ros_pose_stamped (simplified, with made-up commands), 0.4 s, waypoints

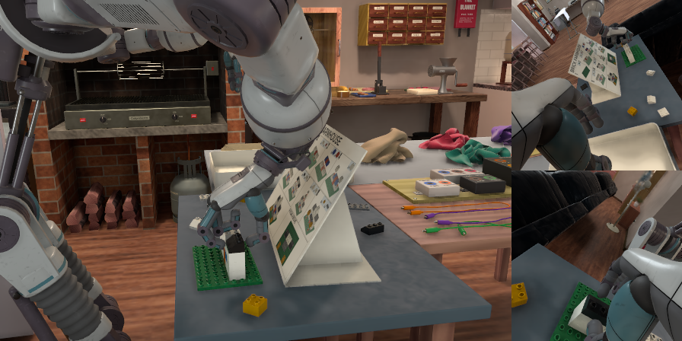R 300 -355 845, -3 -2 -100, -97 25 2, 24, tips 25 27 134, 27 87 135, 9 55 81. L 581 297 1107, 0 0 -100, -1 100 0, 46, tips 21 -25 153, 33 -91 155, 9 -91 154. Base. Camera -4 -1130 1224, 40 88 -26, 91 -42 -2
right_pose: {position: {x: 0.3002, y: -0.3555, z: 0.8454}, orientation: {x: 0.612, y: -0.791, z: -0.002, w: 0.017}}
right_gripper: {position: 0.0238}
right_thumb: {thumb_x: 0.0248, thumb_y: 0.0267, thumb_z: 0.1335}
right_index: {index_x: 0.0268, index_y: 0.0868, index_z: 0.1349}
right_middle: {middle_x: 0.0088, middle_y: 0.0552, middle_z: 0.0805}
left_pose: {position: {x: 0.5814, y: 0.2966, z: 1.1072}, orientation: {x: -0.006, y: 1.000, z: 0.002, w: 0.001}}
left_gripper: {position: 0.0462}
left_thumb: {thumb_x: 0.0215, thumb_y: -0.0246, thumb_z: 0.1529}
left_index: {index_x: 0.0334, index_y: -0.0912, index_z: 0.1547}
left_middle: {middle_x: 0.0093, middle_y: -0.0912, middle_z: 0.1540}
base: {forward: 0.0000, left: 0.0000, turn_left: 0.000}

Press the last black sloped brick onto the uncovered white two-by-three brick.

right_pose: {position: {x: 0.3881, y: -0.3526, z: 0.9611}, orientation: {x: 0.446, y: -0.893, z: 0.052, w: -0.015}}
right_gripper: {position: 0.0316}
right_thumb: {thumb_x: 0.0238, thumb_y: 0.0213, thumb_z: 0.1372}
right_index: {index_x: 0.0241, index_y: 0.0946, index_z: 0.1388}
right_middle: {middle_x: 0.0088, middle_y: 0.0545, middle_z: 0.0924}
left_pose: {position: {x: 0.5813, y: 0.2970, z: 1.1065}, orientation: {x: -0.006, y: 1.000, z: 0.002, w: 0.001}}
left_gripper: {position: 0.0461}
left_thumb: {thumb_x: 0.0217, thumb_y: -0.0247, thumb_z: 0.1530}
left_middle: {middle_x: 0.0093, middle_y: -0.0910, middle_z: 0.1540}
